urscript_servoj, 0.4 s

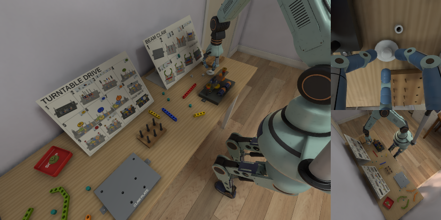R joints 28 33 101 9 37 2, 424 -236 779, 0 0 -100, 81 -59 0, 33, tips 0 -25 146, 22 12 147, -21 12 146. Torso joints 193. Base. Camera 108 572 1355, 44 -48 -76, -79 -62 -6
servoj([0.4812, 0.5827, 1.7607, 0.1512, 0.6371, 0.0368])
rq_move(195)
set_thumb([0.000, -0.025, 0.146])
set_index([0.022, 0.012, 0.147])
set_middle([-0.021, 0.012, 0.146])
set_torso([0.193])
set_base([0.000, 0.000, 0.0000])

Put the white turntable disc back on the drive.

servoj([0.4864, 0.5956, 1.7534, 0.1541, 0.6312, 0.0317])
set_index([0.021, 0.011, 0.146])
set_middle([-0.021, 0.013, 0.146])
